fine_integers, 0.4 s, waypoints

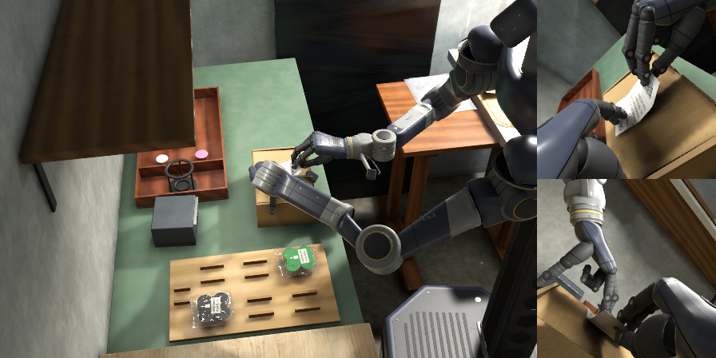R 537 -128 119, 79 3 -61, 60 14 79, 0, tips 15 41 124, 24 52 126, 6 52 125, -10 43 56, -22 42 51. L 607 -46 92, 8 -15 -99, -14 98 -16, 96, tips 15 12 123, 24 -106 124, 6 -107 125, -10 -40 66, -21 -39 60. Base. Camera 485 1127 1250, 8 -72 -69, -100 -6 -4
53694,-12819,11887,15275,17858,7866,0,1483,4107,12448,2434,5215,12553,555,5156,12535,-1042,4314,5603,-2208,4165,5120,60669,-4639,9209,-2257,30557,-2447,9600,1519,1218,12303,2409,-10599,12386,621,-10736,12506,-1021,-4024,6613,-2145,-3906,5963,0,0,0

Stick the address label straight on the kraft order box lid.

53929,-12664,11983,15261,17884,7867,0,1578,4107,12447,2434,5214,12653,554,5056,12535,-1078,4270,5555,-2167,4161,5117,60647,-4561,8572,-2260,30669,-2040,9585,1519,1217,12309,2405,-10599,12385,615,-10349,12693,-1033,-4018,6673,-2113,-3910,5961,8,3,0
